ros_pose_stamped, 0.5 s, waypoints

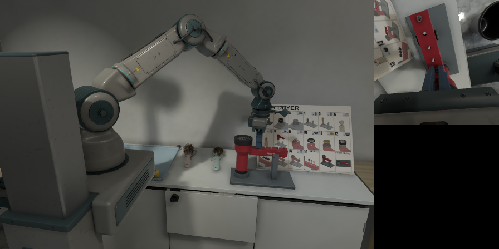R 444 -471 154, 2 0 -100, -98 17 -2, 7. Base. Camera -568 -400 557, 93 20 -31, 21 -98 -2
pose: {position: {x: 0.4442, y: -0.4714, z: 0.1539}, orientation: {x: -0.643, y: 0.766, z: -0.005, w: 0.006}}
gripper: {position: 0.0073}
base: {forward: 0.0000, left: 0.0000, turn_left: 0.000}

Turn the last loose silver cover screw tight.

pose: {position: {x: 0.4433, y: -0.4717, z: 0.1658}, orientation: {x: -0.659, y: 0.752, z: -0.005, w: 0.007}}
gripper: {position: 0.0223}
base: {forward: 0.0000, left: -0.0001, turn_left: 0.000}
